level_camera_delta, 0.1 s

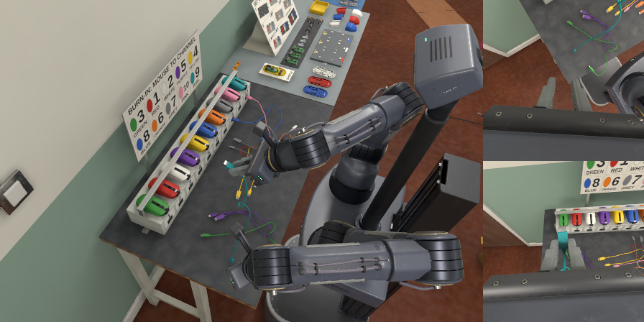R 2 738 548, -70 67 26, 35 1 94, 15. L 21 842 330, -21 91 35, 85 0 52, 26. Base. Camera 1187, 2 79 61, 100 -2 0

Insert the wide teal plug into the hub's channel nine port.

R499448507504494510485 L500500500 B500500500
